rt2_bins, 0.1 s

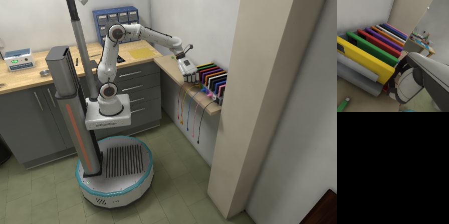R 643 26 925, 18 3 -98, 32 -95 3, 1, tips 26 50 155, 26 81 157, 9 64 89, -15 61 80, -31 59 73. Base. Camera 241 -1279 1728, 13 78 -61, 98 -18 -1

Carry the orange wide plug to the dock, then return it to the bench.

0 129 129 128 128 128 128 255 128 128 128 128 128 128 128 128 128 128 128 128 128 128 128 128 128 128
